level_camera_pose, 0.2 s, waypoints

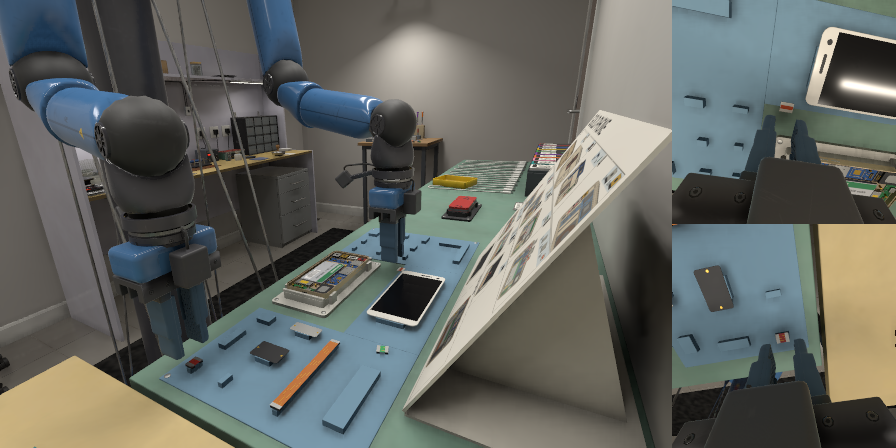R -184 242 354, 0 100 0, -50 0 -86, 23. L 91 251 606, 0 100 0, -51 0 -86, 20. Base. Camera 282, -1 30 95, 100 4 0
R454560339500600500450500414023 L523563401500600500449500414020 B500500500

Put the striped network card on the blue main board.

R454561338 L523563401500600500450500414020
